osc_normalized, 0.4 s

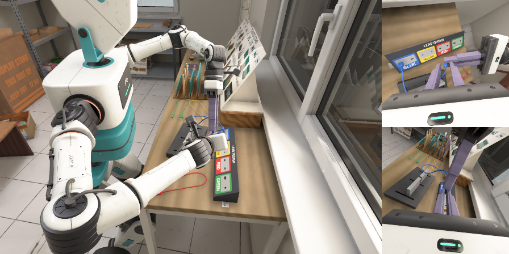R 456 -122 135, 32 83 -47, 93 -17 33, 7. L 455 -97 157, -4 -47 -88, -32 -83 46, 29. Base. Camera 337 -744 657, 4 79 -61, 100 -6 0

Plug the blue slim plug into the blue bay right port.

[0.000, 0.000, 0.000, 0.000, 0.000, 0.000, 1.00, -0.008, -0.008, -0.011, 0.000, 0.000, 0.000, 1.00, 0.000, 0.000, 0.000]
